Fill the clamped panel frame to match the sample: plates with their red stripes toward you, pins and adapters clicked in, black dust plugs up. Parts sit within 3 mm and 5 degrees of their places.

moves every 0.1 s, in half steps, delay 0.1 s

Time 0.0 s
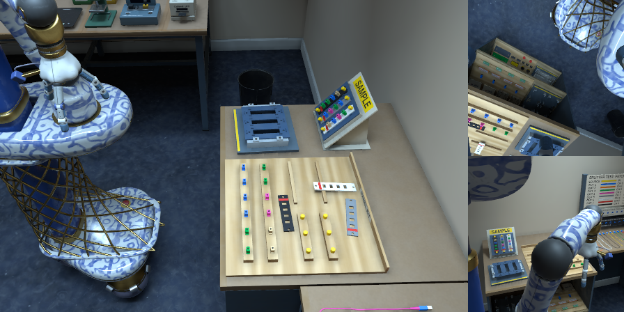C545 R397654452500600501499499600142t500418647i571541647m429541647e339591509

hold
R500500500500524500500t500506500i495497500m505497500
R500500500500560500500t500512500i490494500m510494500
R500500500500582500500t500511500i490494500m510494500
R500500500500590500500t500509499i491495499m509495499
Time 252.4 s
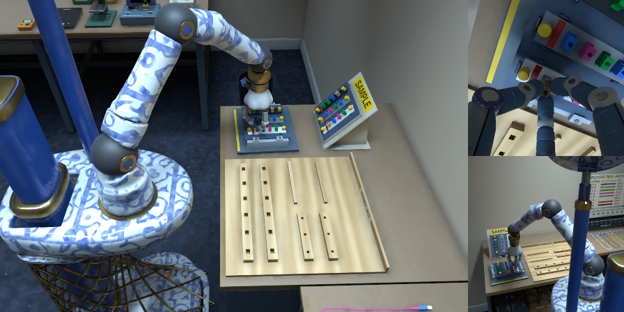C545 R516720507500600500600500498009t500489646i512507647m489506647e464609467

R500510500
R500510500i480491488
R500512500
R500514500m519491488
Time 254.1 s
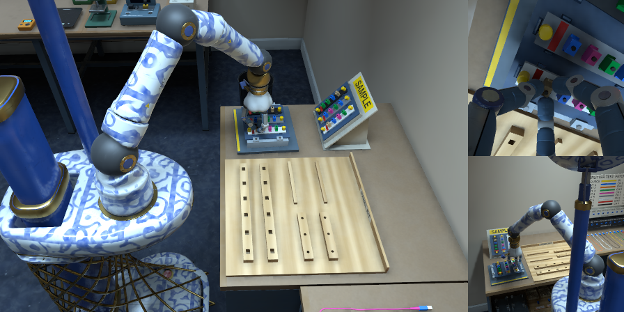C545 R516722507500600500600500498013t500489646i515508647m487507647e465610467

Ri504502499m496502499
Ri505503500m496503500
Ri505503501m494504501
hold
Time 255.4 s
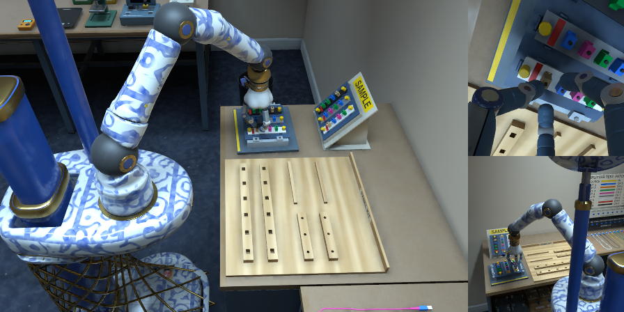C545 R516719507501600500600499498025t500489646i522513647m478512647e464609466

hold
R500496500t500489501i496498500m504498500
R500484500t500483501i501501499m499501500
R499468502500498500500t500480501i506504500m494504500
R497454514t500481500i512507500m488507500
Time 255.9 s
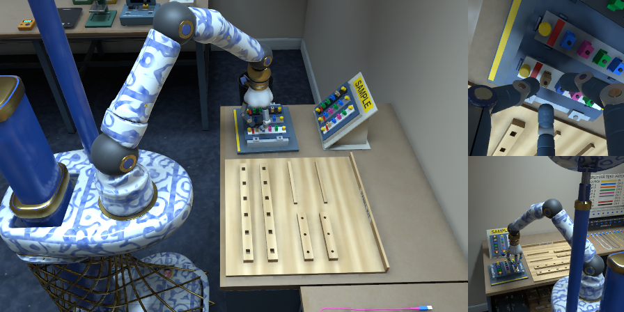C545 R516716507500600500600500498033t500477647i522513647m479513647e463607465

R494448530500498500500t500482500i515508500m485509500
R491452550500496500500t500483500i516509500m484509500
R490460564500496500500t500483500i516509500m483509500
R489470566499496502500t500485500i514508500m486508500
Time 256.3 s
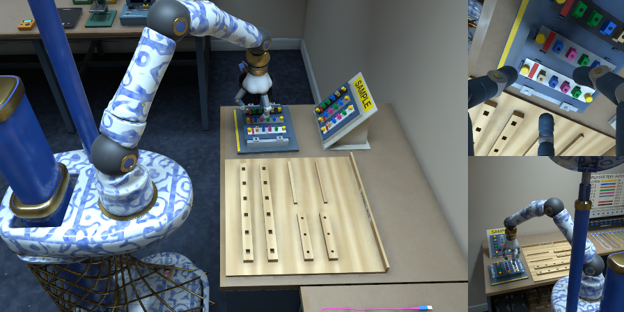C545 R515706515501600500600499501074t500454647i538522647m462522647e460607467

R489478560
R491484548500498500500
R492488540
R494492530
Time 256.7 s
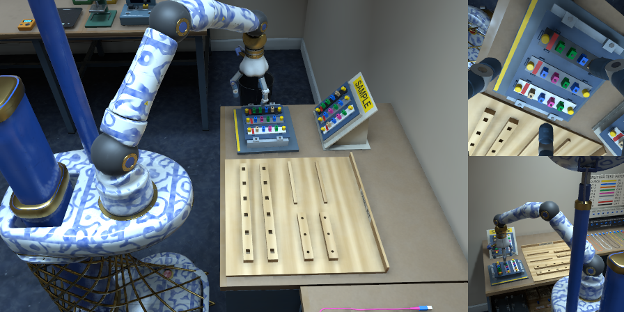C545 R513701526500600500600500503098t500442647i549528647m451529647e460610471

R495496520500498500500
R499496510
hold
hold
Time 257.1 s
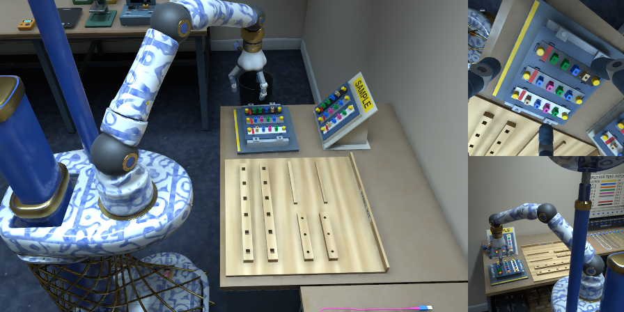C545 R512700531500600499600500504099t500442647i550529647m450529647e460612474

hold
hold
hold
hold
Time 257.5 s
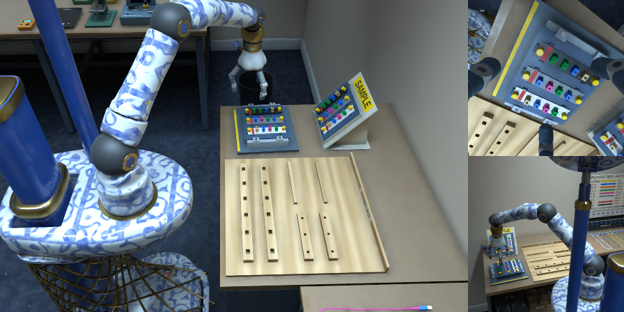C545 R512700531500600500600500504099t500442647i550529647m450529647e460612474

hold
hold
hold
hold
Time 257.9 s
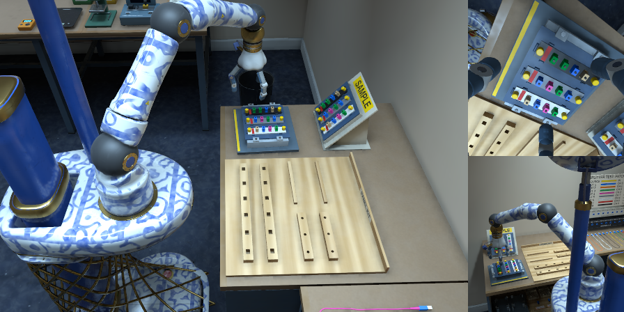C545 R512700531500600500600500504099t500442647i550529647m450529647e460612474

done
